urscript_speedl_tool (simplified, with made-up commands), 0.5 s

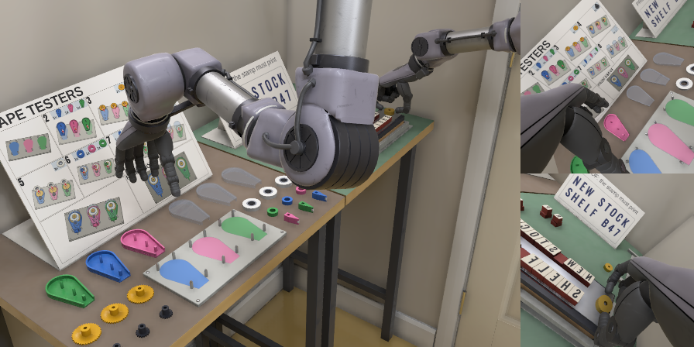R 322 662 1418, -2 100 1, -83 -2 56, 17, tips 15 24 109, 23 69 110, 5 43 74, -11 40 66, -27 38 59. L -185 541 891, 13 98 -14, 54 -19 -82, 96, tips 15 12 123, 26 -105 124, 5 -106 125, -16 -106 122, -40 -102 103. Base. Camera 708, -1 51 86, 100 2 0

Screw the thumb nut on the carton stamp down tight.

right: speedl(in_tool([0.000, -0.003, 0.002, 0.25, -0.05, 0.00]), a=5)
right: rq_move(228)
right: set_thumb([-0.002, 0.006, 0.000])
right: set_index([-0.001, -0.015, -0.002])
right: set_middle([0.000, 0.000, 0.000])
right: set_ring([0.000, 0.000, 0.000])
right: set_little([0.000, 0.000, 0.000])
left: speedl(in_tool([0.000, 0.000, 0.000, 0.00, 0.00, 0.00]), a=5)
left: rq_move(0)
left: set_thumb([0.000, 0.000, 0.000])
left: set_index([0.000, 0.000, 0.000])
left: set_middle([0.000, 0.000, 0.000])
left: set_ring([0.000, 0.000, 0.000])
left: set_little([0.000, 0.000, 0.000])
set_base([0.000, 0.000, 0.000])
